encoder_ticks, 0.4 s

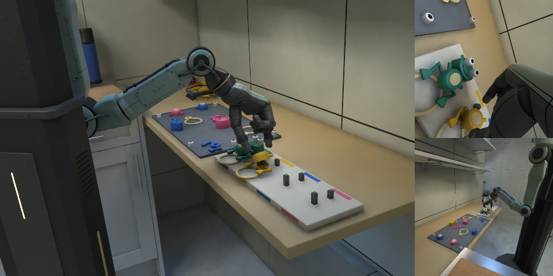R joints 69 -6 122 -5 -77 -44, 211 -432 84, -40 -31 -86, 78 -61 -14, 36, tips 19 19 148, 20 94 150, 8 53 89, -13 48 80. Torso joints 726. Base. Camera -778 -619 493, 89 29 -36, 28 -96 -8
2831,1985,3434,1996,1171,1552,36,19,19,148,20,94,150,8,53,89,-13,48,80,726,0,0,2048

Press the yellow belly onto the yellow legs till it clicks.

2844,1988,3421,2010,1175,1535,36,19,18,149,20,94,150,8,53,89,-13,48,79,726,0,0,2048
